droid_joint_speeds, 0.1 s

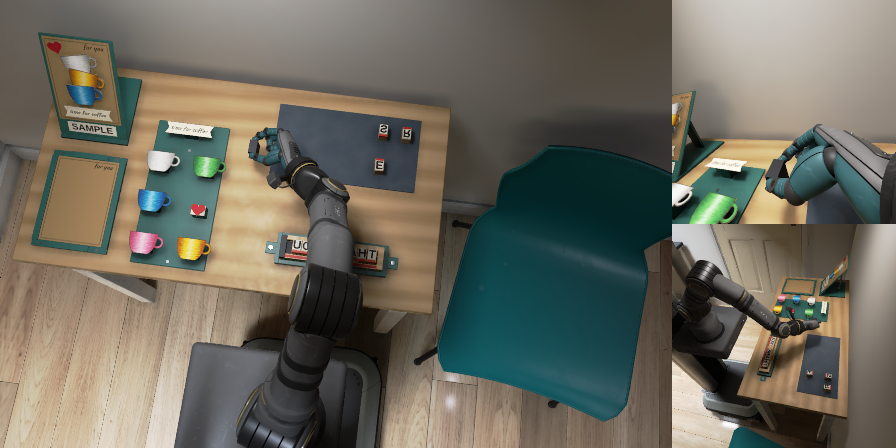R joints 21 37 19 110 -75 -37 101, 556 129 883, 5 83 -56, 100 -6 0, 10, tips 12 23 104, 14 55 105, 5 37 53. Torso joints 498. Base. Camera 122 -77 2068, 25 2 -97, 13 -99 1

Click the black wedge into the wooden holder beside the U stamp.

[-0.25, -0.33, -0.08, 0.59, 1.61, -0.02, -0.93, 1.00, 0.000, 0.000, 0.000, 0.000, 0.000, 0.000, 0.000, 0.000, 0.000, 0.000, 0.000, 0.000, 0.00]
